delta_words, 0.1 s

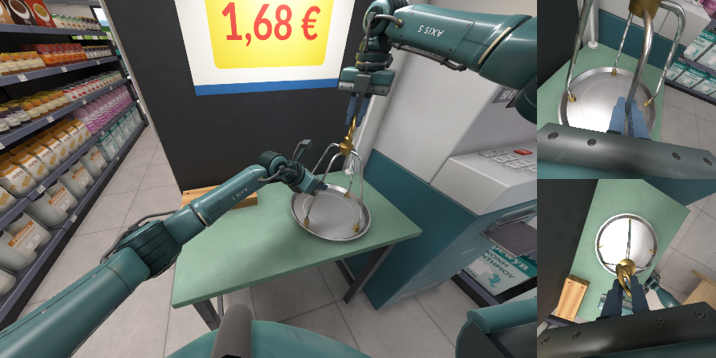R 233 173 483, 0 100 0, 82 0 -57, 14. L 168 362 435, 75 58 32, 43 -7 -90, 7. Base. Camera 527, 0 61 79, 100 0 0

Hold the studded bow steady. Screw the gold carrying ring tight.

R right 0 tipnear 1 cw 26 close 14 L right 0 tipaway 0 close 7 B500500500
